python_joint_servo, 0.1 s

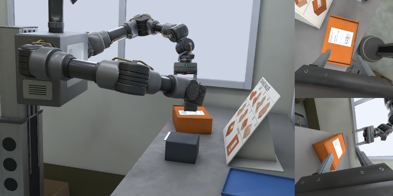R joints 88 20 -102 74 -10 42 -15, 603 60 167, -15 94 -31, -5 30 95, 70. L joints 118 44 -120 91 -56 32 62, 586 289 176, 9 -42 -91, -99 -15 -3, 80. Torso joints 690. Base. Camera 628 -1455 500, -13 97 -22, 99 14 4
right.servo_j([1.528, 0.347, -1.779, 1.296, -0.179, 0.734, -0.262])
right.gripper.move(0.070)
left.servo_j([2.066, 0.775, -2.098, 1.591, -0.971, 0.561, 1.087])
left.gripper.move(0.080)
torso.move(0.690)
base.move(0.000, 0.000, 0.000)

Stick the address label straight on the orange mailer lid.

right.servo_j([1.527, 0.346, -1.779, 1.293, -0.178, 0.737, -0.262])
left.servo_j([2.072, 0.772, -2.102, 1.578, -0.981, 0.573, 1.077])
